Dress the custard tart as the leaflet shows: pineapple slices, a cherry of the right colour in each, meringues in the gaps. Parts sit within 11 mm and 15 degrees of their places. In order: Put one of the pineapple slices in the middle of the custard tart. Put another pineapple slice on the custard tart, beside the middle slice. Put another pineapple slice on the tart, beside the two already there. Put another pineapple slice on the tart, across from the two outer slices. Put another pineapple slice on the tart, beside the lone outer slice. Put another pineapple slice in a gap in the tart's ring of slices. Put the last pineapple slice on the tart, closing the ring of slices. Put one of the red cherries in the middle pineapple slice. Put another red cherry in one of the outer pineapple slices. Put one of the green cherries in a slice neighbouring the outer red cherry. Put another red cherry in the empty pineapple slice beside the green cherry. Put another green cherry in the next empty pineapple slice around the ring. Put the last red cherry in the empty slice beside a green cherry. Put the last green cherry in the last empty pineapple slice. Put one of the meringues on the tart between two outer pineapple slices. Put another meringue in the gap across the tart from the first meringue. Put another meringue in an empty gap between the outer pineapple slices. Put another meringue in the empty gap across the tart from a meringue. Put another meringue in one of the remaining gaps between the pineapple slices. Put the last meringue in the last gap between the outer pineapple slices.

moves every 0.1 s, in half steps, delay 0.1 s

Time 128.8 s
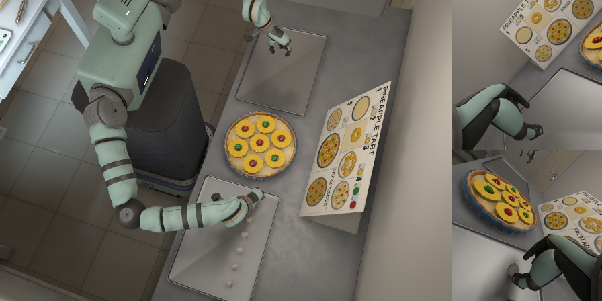C567 R497813332500600500575500567018t513518604i513561605m505536562e408766313 L524790464500600500405500532024t513486605i513435606m505463562e482728542

hold
R499496502
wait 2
R499512502t500502500i500498500
R499528502t500504500i500496500
R499528502i500496500
R497522500t500503500i500496500
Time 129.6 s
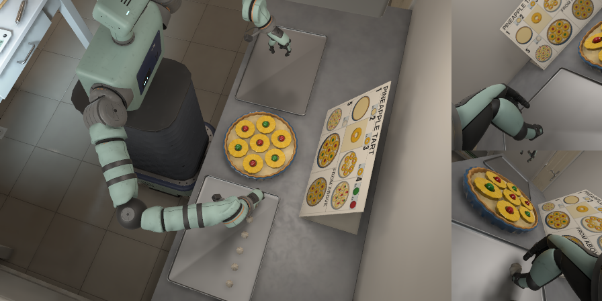C567 R497816333500600500575500566017t513519604i513560605m505536562e409768313 L524790464500600500405500532024t513486605i513435606m505463562e482728542

R497512500500500500500t500503500i500496500
Ri500495500
Rt500501500
Ri501497499m500500499
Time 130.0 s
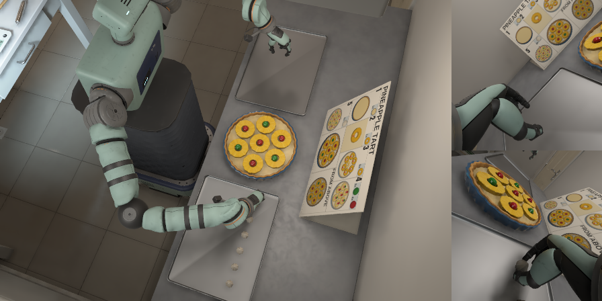C567 R497820333500600500575500567011t513522604i512556606m505536562e409769314 L524790464500600500405500532024t513486605i513435606m505463562e482728542

Rt500501500i501498499m500500498
R499494502t500504499i500497499
R499480502m500500498
R500464503500498500500
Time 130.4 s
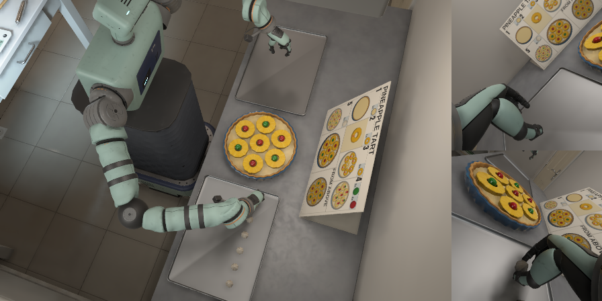C567 R497819333500600500575500567011t513522604i513555605m505536561e409769314 L524790464500600500405500532024t513486605i513435606m505463562e482728542

R507456516500492500500
R518454532500486500500
R534458553500482500500
R545466568500478500500
